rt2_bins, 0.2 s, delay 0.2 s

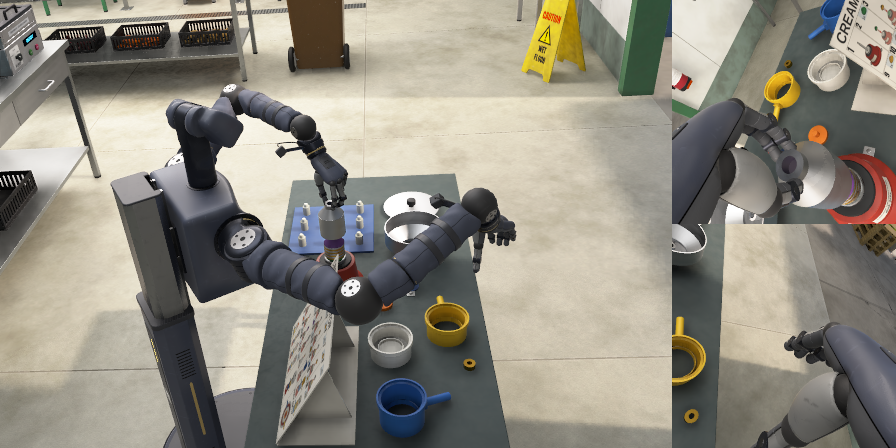R 537 -481 364, 0 1 -100, 87 50 0, 96, tips 15 -12 123, 21 106 124, 4 106 125, -13 107 122, -28 104 102. L 404 30 290, 0 1 -100, -24 97 1, 24, tips 14 -27 124, 23 -66 125, 6 -65 124, -10 -42 56, -22 -42 51. Base. Camera -336 -1480 1336, 37 74 -55, 87 -49 -7

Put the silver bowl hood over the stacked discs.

0 128 128 128 128 128 128 0 128 128 128 128 128 128 128 128 128 128 128 128 128 128 128 128 128 128 128 128 128 233 128 128 128 128 128 128 128 128 128 128 128 128 128 128 128 128 128 128
